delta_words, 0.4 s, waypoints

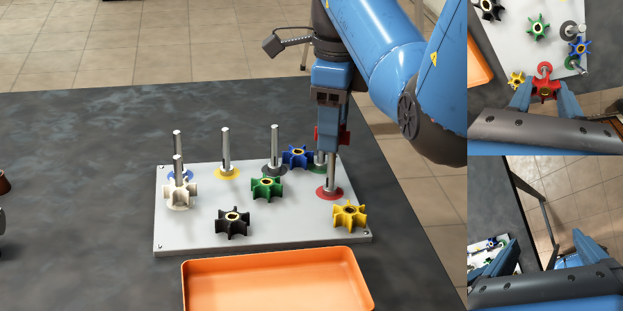R 355 400 902, -18 94 29, 98 20 -5, 94. L 129 459 813, 0 100 0, 34 0 94, 44. Camera 571, -1 52 86, 100 3 0

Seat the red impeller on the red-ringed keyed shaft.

R right 0 L right 1 down 4 tipaway 0 close 10
